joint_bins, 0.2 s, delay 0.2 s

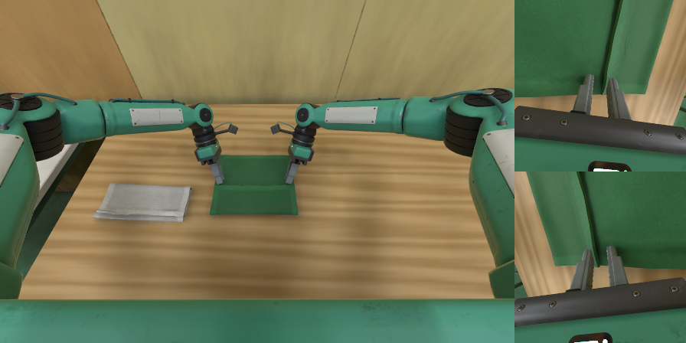R joints 85 24 -115 74 127 -74 -48, 573 -106 829, -48 26 -84, 86 -1 -50, 19. L joints 84 26 -113 74 125 -76 -50, 573 123 829, -49 -26 -83, -86 0 51, 19. Torso joints 652. Base. Head 0 52. Camera 132 0 1435, 61 0 -79, 0 -100 0

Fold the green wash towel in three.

129 128 128 129 127 128 129 45 129 128 127 128 129 129 128 44 126 128 128 128 128 128
